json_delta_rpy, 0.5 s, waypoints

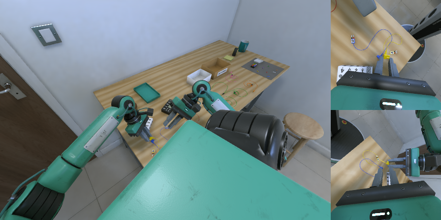R 316 -341 147, 24 72 -65, 61 41 68, 19. L 377 -262 71, -43 -11 -90, -34 94 5, 16. Camera 103 -64 641, 42 -51 -75, -77 -64 0

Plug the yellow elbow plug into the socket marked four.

{"right": {"position": {"x": 2.9, "y": 10.1, "z": -9.1}, "rotation": {"roll": 0.0, "pitch": 0.0, "yaw": -0.1}}, "left": {"position": {"x": -10.1, "y": -13.6, "z": 10.1}, "rotation": {"roll": 3.3, "pitch": 11.9, "yaw": 18.7}, "grip": 0.00}}
